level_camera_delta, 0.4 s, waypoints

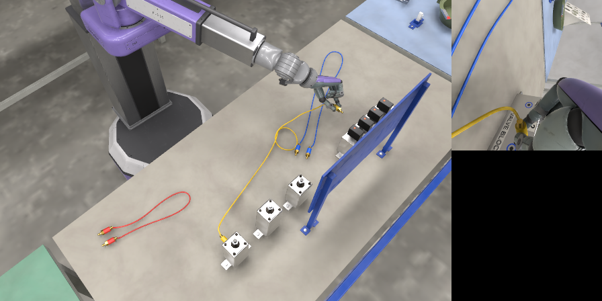R 324 966 756, 43 68 -59, 80 3 61, 0, tips 16 42 121, 15 65 123, 7 33 70, -8 29 64, -17 31 57. Base. Camera 1053, -4 85 52, 100 4 0

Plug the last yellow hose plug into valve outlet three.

R523504485501492499501t503524487i504474492m500500500r500500499l501500501 B500500500
